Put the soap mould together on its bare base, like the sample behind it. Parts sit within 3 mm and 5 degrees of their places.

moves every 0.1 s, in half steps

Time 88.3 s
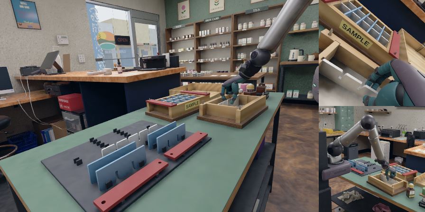C515 R581557461496600501433496574014t515532625i524561626m506562625r490540566l478539560e642431416

R500458498
R492428492
R474404480
R450408460
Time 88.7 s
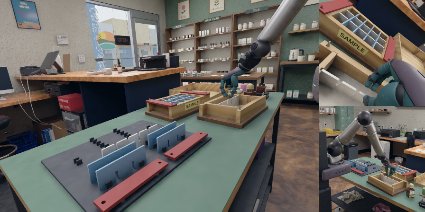C515 R579546459496600502433496574014t515532625i524561626m506562625r490540566l478539560e641424410

R420434437500498500500
R399464421
R387486413498496500500
R383494410
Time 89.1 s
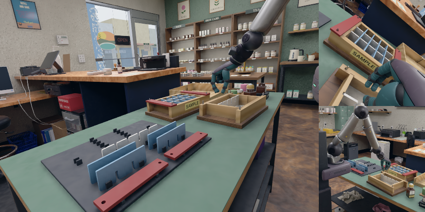C515 R563540448496600501432496573014t515532625i524561626m506562625r490540566l478539560e626415402

R383496410500496498500
R384498408e369480452
R382498407500498498500e373484444
R382498407e379490437
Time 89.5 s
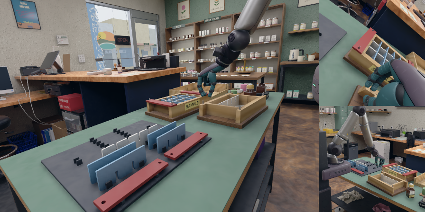C515 R544540434497600501431497572014t515532625i524561626m506562625r490540566l478539560e605411396

R382498407500496498500e383494428
R384498408e387498419
R382498407500496498500
R382498407
